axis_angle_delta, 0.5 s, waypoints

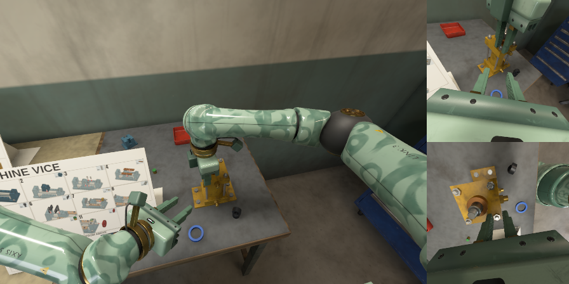R 447 -67 164, -1 0 -100, -100 -7 1, 21. L 366 15 175, 62 -62 -49, -70 -71 0, 36. Base. Head -13 44. Camera 127 -18 620, 71 -16 -69, -22 -98 0

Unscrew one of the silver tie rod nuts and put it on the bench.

right position: 0.1 0.0 0.1; rotation: 0.00 0.00 -1.00 65.2
left position: 0.0 0.0 0.0
base: 0.0 0.0 0.0
